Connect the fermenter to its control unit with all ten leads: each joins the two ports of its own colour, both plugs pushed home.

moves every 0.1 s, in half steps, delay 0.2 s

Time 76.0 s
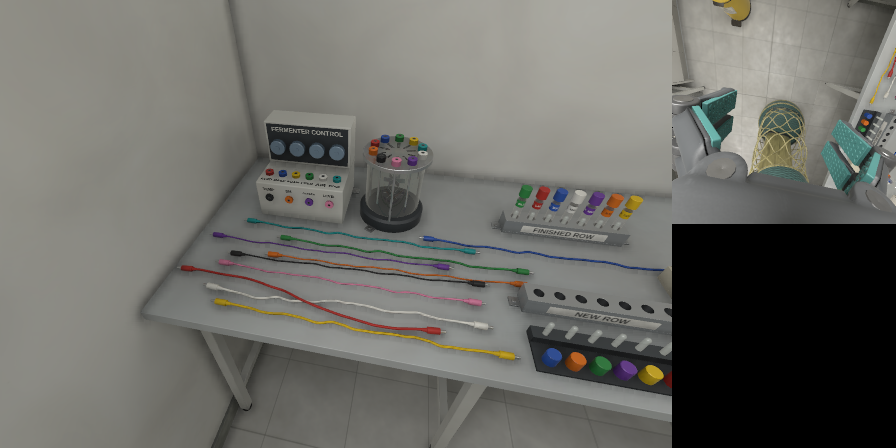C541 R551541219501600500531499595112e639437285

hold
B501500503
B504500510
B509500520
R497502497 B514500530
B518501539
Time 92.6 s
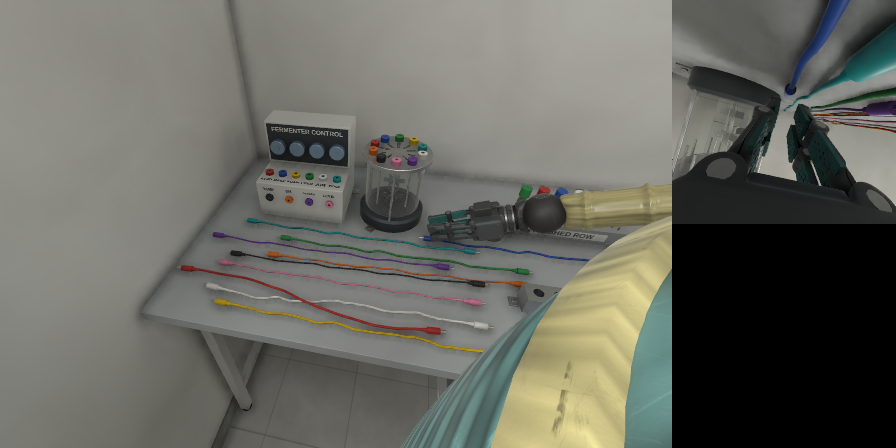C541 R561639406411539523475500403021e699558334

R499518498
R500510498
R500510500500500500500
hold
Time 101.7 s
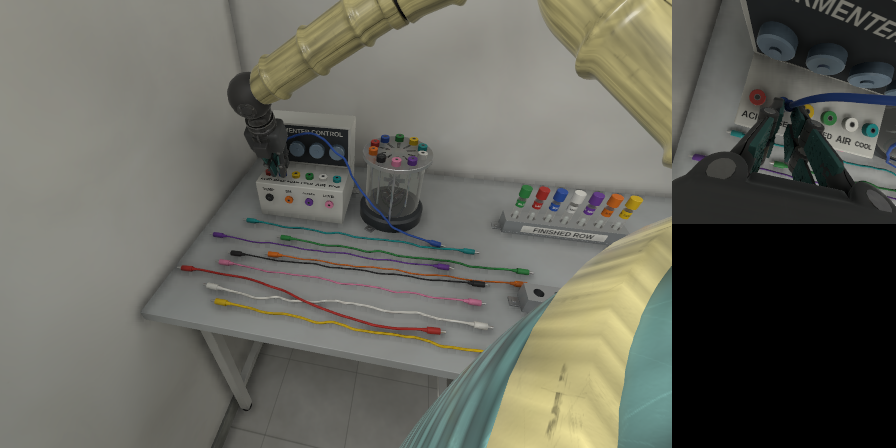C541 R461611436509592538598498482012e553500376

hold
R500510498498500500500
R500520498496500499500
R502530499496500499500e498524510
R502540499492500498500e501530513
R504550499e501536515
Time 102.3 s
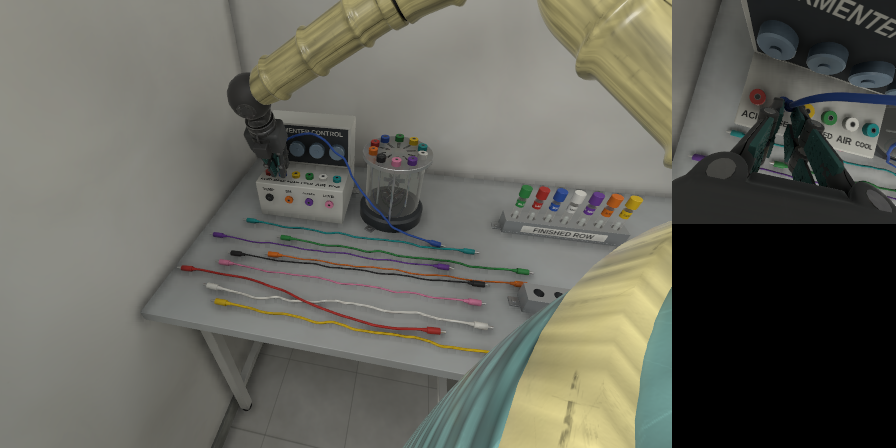C541 R461611436509592539598498481012e553500376

R505560497
R505562497492500498500
R505558497495500497500
R505556497497502497500
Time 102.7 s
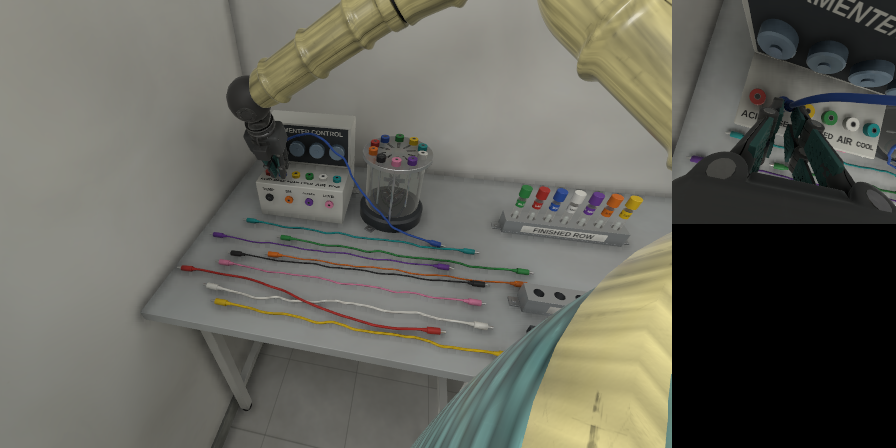C541 R461612436509591541598498482013e552501376

R505554497495500497500
R504552499487500493500
R503550503478502491500
R505548505470502495500
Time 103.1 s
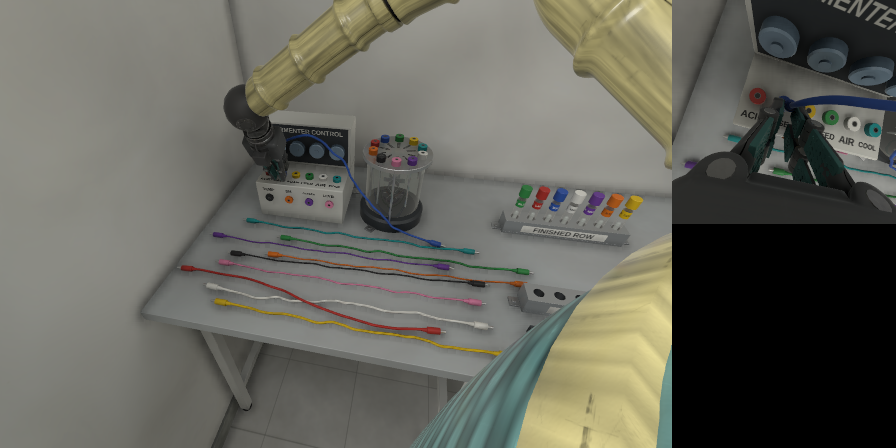C541 R461613435511588547598498481012e549499374

R506548508469500503500
R508548508472500508500
R511548507479500512500
R509550504490502510500
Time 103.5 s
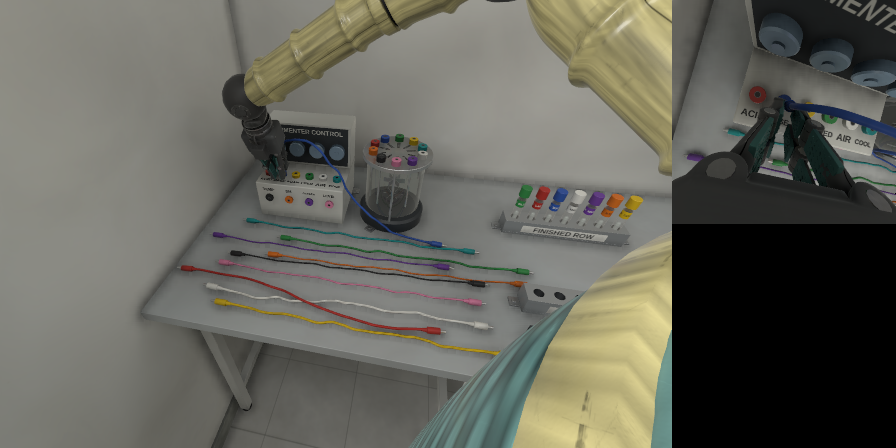C541 R461612436512593535598494482012e550503376

R508552500498502508500e517522514
R507552497501500502500
R507552497500500498500
R504550499494502492500
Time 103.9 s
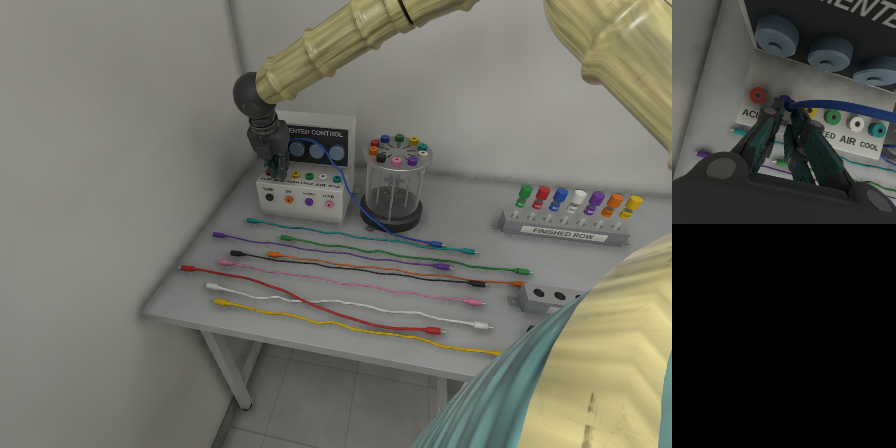C541 R461613436505593537598502482012e555502377

R504550501486502489500
hold
R506550501
hold
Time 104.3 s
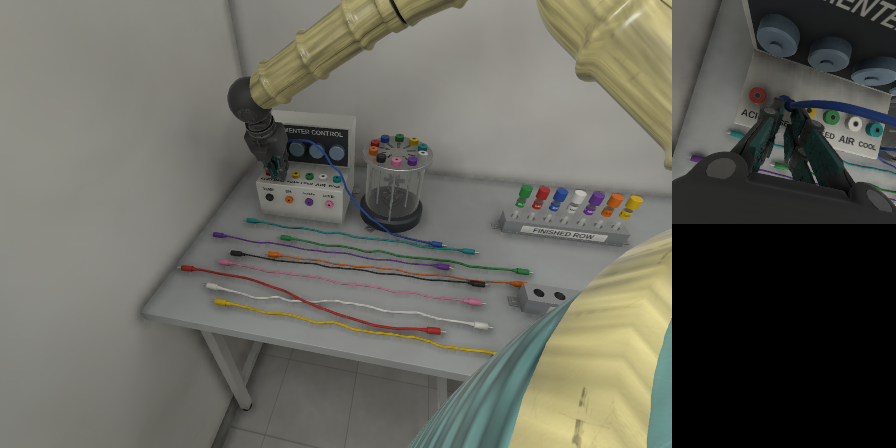C541 R461613436509591539598498481012e552501376

hold
R504536501490500498500
R503522503492500498500
R501510502494500499500
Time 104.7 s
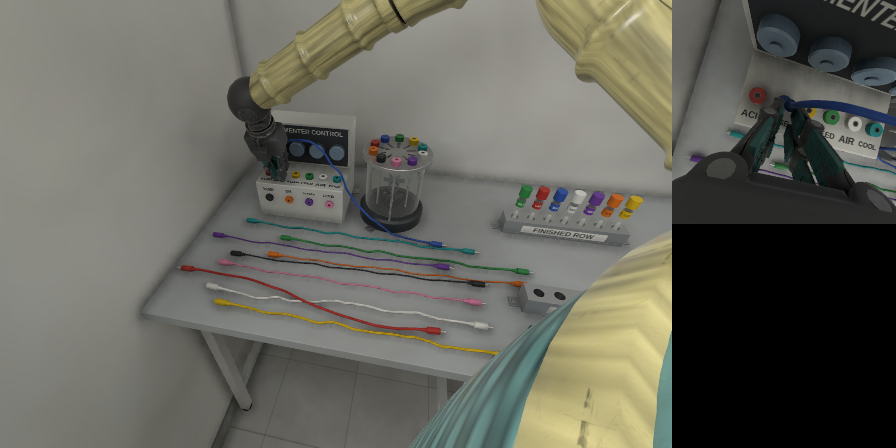C541 R461613436509591540598498481012e552501376

R501500502498500500500
R501498502
Re505502503
hold
